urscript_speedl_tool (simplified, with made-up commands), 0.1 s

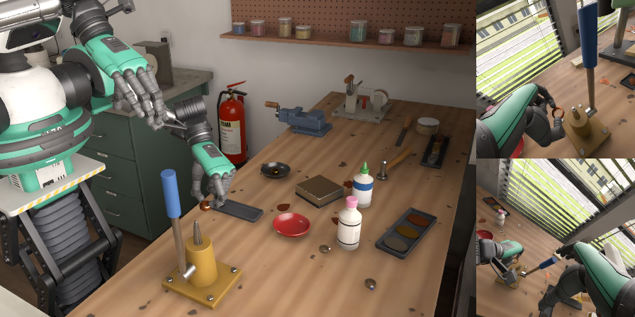R -194 248 688, 0 100 0, 82 0 -58, 96, tips 15 -12 123, 21 106 124, 4 106 125, -13 107 122, -28 104 102. L -91 490 726, -16 96 -22, -71 4 70, 11, tips 18 -28 107, 18 -64 108, 6 -45 63, -10 -43 56, -22 -42 51. Camera 680, -2 46 89, 100 5 0

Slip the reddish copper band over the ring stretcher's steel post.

right: speedl(in_tool([0.000, 0.000, 0.000, 0.00, 0.00, 0.00]), a=5)
right: rq_move(0)
right: set_thumb([0.000, 0.000, 0.000])
right: set_index([0.000, 0.000, 0.000])
right: set_middle([0.000, 0.000, 0.000])
right: set_ring([0.000, 0.000, 0.000])
right: set_little([0.000, 0.000, 0.000])
left: speedl(in_tool([0.028, -0.012, 0.003, 0.00, 0.00, 0.00]), a=5)
left: rq_move(255)
left: set_thumb([0.000, 0.000, 0.000])
left: set_index([0.000, 0.000, 0.000])
left: set_middle([0.000, 0.000, 0.000])
left: set_ring([0.000, 0.000, 0.000])
left: set_little([0.000, 0.000, 0.000])
